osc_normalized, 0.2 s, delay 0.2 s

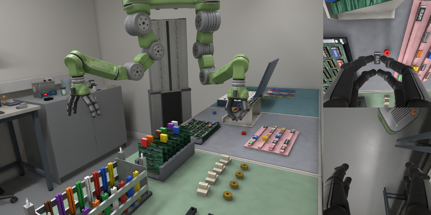R 228 -519 140, 0 0 -100, 57 82 0, 126, tips 18 -74 147, 18 74 147, -18 74 147, -18 -74 147. L 413 195 80, 10 -9 -99, 75 66 1, 12, tips 18 14 146, 18 -14 146, -18 -9 144, -18 7 145. Base. Camera 1348 -353 425, -95 19 -26, 21 98 -6

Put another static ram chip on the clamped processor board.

[0.000, 0.000, 0.000, 0.000, 0.000, 0.000, -1.00, 0.000, 0.000, 0.000, 0.000, 0.000, 0.000, 0.000, 0.000, 0.000, 0.000, 0.000, 0.000, -0.155, -0.282, -0.002, 0.008, 0.006, 0.028, 1.00, 0.000, 0.000, 0.000, 0.000, 0.000, 0.000, 0.000, 0.000, 0.000, 0.000, 0.000, 0.000, 0.000, 0.000, 0.000]
